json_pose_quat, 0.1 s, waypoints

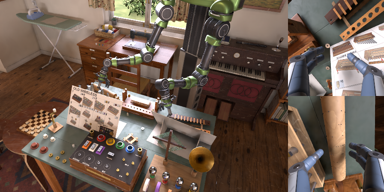R 541 -457 72, 0 0 -100, -98 -22 0, 65, tips 0 -41 145, 12 40 146, -12 40 146. L 428 161 150, -11 -8 -99, 21 97 -10, 58, tips 0 38 145, 12 -37 147, -12 -37 147. Base. Camera 1255 756 1133, -55 -54 -64, -72 69 3
{"right": {"position": [0.541, -0.457, 0.072], "rotation": [0.002, -0.782, 0.624, -0.002], "gripper": 0.065, "thumb": [0.000, -0.041, 0.145], "index": [0.012, 0.040, 0.146], "middle": [-0.012, 0.040, 0.146]}, "left": {"position": [0.428, 0.161, 0.150], "rotation": [0.049, -0.110, -0.992, 0.046], "gripper": 0.058, "thumb": [0.000, 0.038, 0.145], "index": [0.012, -0.037, 0.147], "middle": [-0.012, -0.037, 0.147]}, "base": [0.000, 0.000, 0.000]}

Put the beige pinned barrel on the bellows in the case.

{"right": {"position": [0.540, -0.457, 0.060], "thumb": [0.000, -0.042, 0.145], "index": [0.012, 0.040, 0.147], "middle": [-0.012, 0.040, 0.147]}, "left": {"position": [0.428, 0.161, 0.151], "gripper": 0.057, "thumb": [0.000, 0.037, 0.145], "index": [0.012, -0.037, 0.146]}, "base": [-0.001, 0.001, -0.001]}
